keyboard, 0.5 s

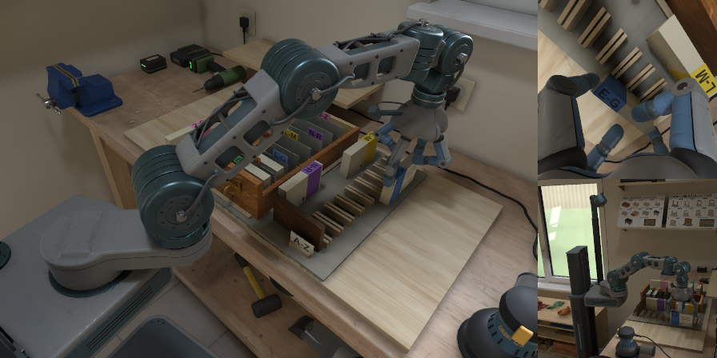R 312 502 638, 0 100 1, 68 0 74, 119, tips 0 -71 157, 21 0 124, 0 67 159, -21 0 124. Base. Camera 604, 1 65 76, 100 -2 0

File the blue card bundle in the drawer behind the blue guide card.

> a13 r45 s5 i3 e1 l7 x15
